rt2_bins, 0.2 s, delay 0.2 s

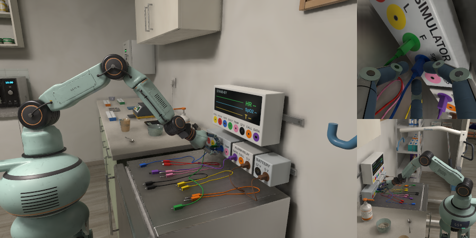R -215 -745 79, 0 -84 -54, -87 -27 42, 27, tips 0 -23 147, 18 10 147, -18 11 147. Base. Camera -1096 -196 483, 90 -36 -24, -38 -93 0

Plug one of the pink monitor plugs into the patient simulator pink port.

0 128 130 135 128 128 128 200 128 129 128 128 128 128 128 128 128 128 128 128
